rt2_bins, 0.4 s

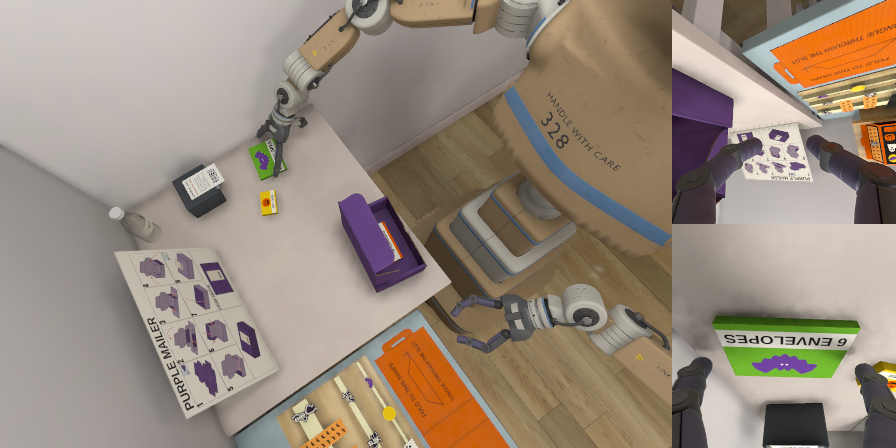R 545 -559 32, 51 -8 -86, 16 99 1, 126, tips 0 -74 146, 0 74 147. L 408 133 121, 76 -37 -54, 44 90 1, 40, tips 0 29 146, 0 -28 147. Base. Camera 619 66 971, -12 -32 -94, -84 54 -7

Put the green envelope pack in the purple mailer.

0 133 127 115 128 128 128 0 128 128 128 128 128 128 128 128 128 128 128 128 175 128 128 128 128 128 128 128 128 128
